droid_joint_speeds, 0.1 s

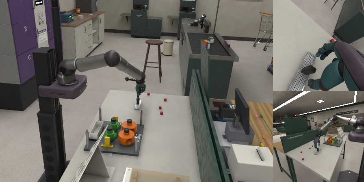R joints 13 71 52 85 -22 31 -66, 519 286 93, 0 0 -100, -5 100 0, 60, tips 15 9 125, 24 84 126, 6 84 126, -10 40 66, -22 39 60. Torso joints 829. Base. Camera 724 -1582 964, -11 91 -40, 99 13 4

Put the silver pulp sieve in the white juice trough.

[-0.04, 0.14, -0.06, -0.06, -0.04, -0.07, -0.05, 0.46, 0.000, 0.019, 0.000, 0.000, -0.025, 0.000, 0.000, -0.025, 0.000, 0.000, 0.000, 0.000, 0.000, 0.000, 0.000, 0.000, 0.000, 0.000, 0.00]
